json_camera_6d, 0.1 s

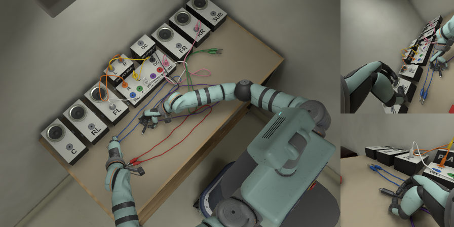R -108 60 1490, -27 79 54, -90 -41 15, 3, tips 15 28 90, 15 51 91, 5 37 62. L -195 131 1217, -8 10 99, 29 95 -7, 12, tips 14 -22 90, 14 -57 91, 6 -37 62. Base. Camera 1421, 0 -34 -94
{"right": {"position": [-0.108, 0.060, 1.490], "rotation": [-0.345, 0.448, -0.825, -0.899, -0.411, 0.154], "gripper": 0.003, "thumb": [0.015, 0.028, 0.090], "index": [0.015, 0.051, 0.091], "middle": [0.005, 0.037, 0.062]}, "left": {"position": [-0.195, 0.131, 1.217], "rotation": [0.952, -0.286, 0.104, 0.294, 0.953, -0.069], "gripper": 0.012, "thumb": [0.014, -0.022, 0.090], "index": [0.014, -0.057, 0.091], "middle": [0.006, -0.037, 0.062]}, "base": [0.000, 0.000, 0.000]}

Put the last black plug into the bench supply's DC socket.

{"right": {"position": [-0.108, 0.061, 1.490], "rotation": [-0.346, 0.447, -0.825, -0.899, -0.410, 0.155], "gripper": 0.000, "thumb": [0.014, 0.031, 0.091], "index": [0.016, 0.047, 0.092], "middle": [0.005, 0.036, 0.062]}, "left": {"position": [-0.196, 0.131, 1.217], "rotation": [0.952, -0.287, 0.104, 0.294, 0.953, -0.069], "gripper": 0.012, "thumb": [0.014, -0.021, 0.090], "index": [0.014, -0.056, 0.091], "middle": [0.006, -0.036, 0.062]}, "base": [0.000, 0.000, 0.000]}
